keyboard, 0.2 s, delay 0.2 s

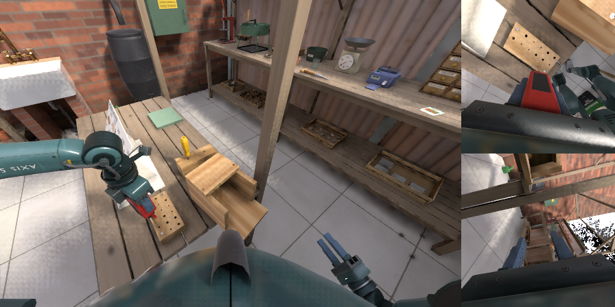R 326 617 205, -41 0 91, -2 -100 -1, 51. L -250 434 242, 1 100 0, 87 -1 -50, 42. Base. Head 0 44. Camera 631, 0 69 72, 100 0 0

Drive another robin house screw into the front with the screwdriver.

L> r4 x10
